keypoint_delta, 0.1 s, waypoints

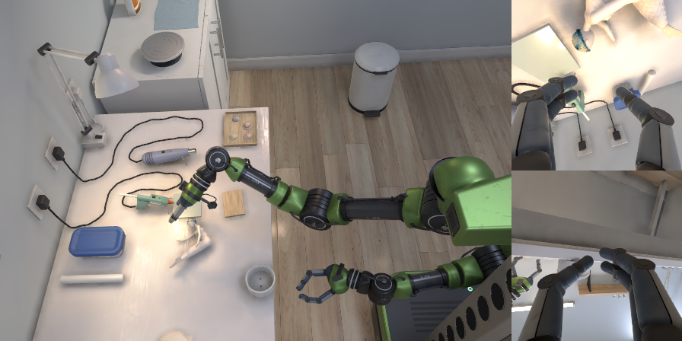R 67 1325 456, -93 27 -23, 30 24 -92, 9, tips 0 -14 145, 12 12 146, -12 12 146. L -322 1202 683, -56 83 -8, -30 -29 -91, 55, tips 0 37 146, 12 -36 147, -12 -36 146. Camera 2061, -5 82 57, 100 6 0

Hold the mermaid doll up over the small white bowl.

R500500500501501496499499504t500499500i500501500m500501500 L494493504518513501527514487t500500500i500500500m500500500
